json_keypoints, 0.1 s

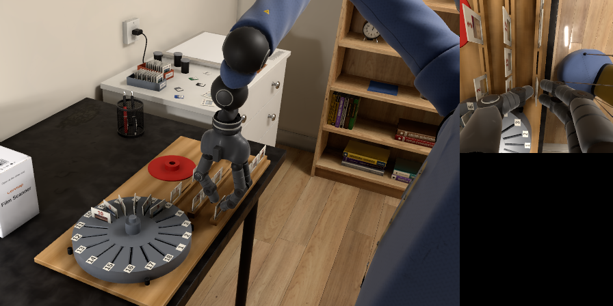R 540 -5 69, 0 0 -100, -98 -17 0, 10, tips 0 -17 176, 15 16 178, -15 16 178. Camera 64 755 700, 45 -74 -50, -83 -55 7
{"arm": {"points": [539.7, -5.0, 189.0, 555.0, -2.3, 69.0, 525.0, -7.6, 68.9], "thumb": [0.0, -17.2, 176.2], "index": [15.2, 15.9, 177.9], "middle": [-15.2, 15.6, 178.0]}}

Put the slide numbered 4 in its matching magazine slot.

{"arm": {"points": [539.8, -4.9, 189.2, 554.5, -2.3, 69.3, 525.6, -7.4, 69.2], "thumb": [0.0, -15.3, 176.2], "index": [15.2, 13.5, 178.0], "middle": [-15.2, 13.2, 178.0]}}
